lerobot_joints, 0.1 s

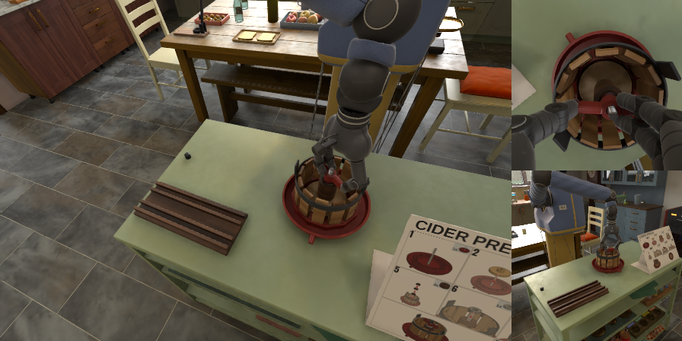R joints 111 15 -113 100 -70 17 -58, 735 41 157, 0 -1 -100, -60 -80 1, 47, tips 0 -35 175, 15 35 177, -15 35 177. Torso joints 670. Camera 1145 64 652, -55 -34 -77, -43 90 -9
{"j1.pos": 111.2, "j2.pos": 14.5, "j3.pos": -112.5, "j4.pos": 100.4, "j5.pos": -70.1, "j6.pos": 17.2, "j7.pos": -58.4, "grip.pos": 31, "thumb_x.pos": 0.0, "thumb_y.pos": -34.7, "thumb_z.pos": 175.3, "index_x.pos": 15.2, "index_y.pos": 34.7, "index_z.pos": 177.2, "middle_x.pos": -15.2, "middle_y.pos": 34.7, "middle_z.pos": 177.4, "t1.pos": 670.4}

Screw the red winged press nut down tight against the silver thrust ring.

{"j1.pos": 109.7, "j2.pos": 15.3, "j3.pos": -111.7, "j4.pos": 100.3, "j5.pos": -70.5, "j6.pos": 15.7, "j7.pos": -49.6, "grip.pos": 21, "thumb_x.pos": 0.0, "thumb_y.pos": -3.0, "thumb_z.pos": 164.0, "index_x.pos": 15.2, "index_y.pos": 8.6, "index_z.pos": 169.8, "middle_x.pos": -15.2, "middle_y.pos": 8.6, "middle_z.pos": 170.5, "t1.pos": 669.5}
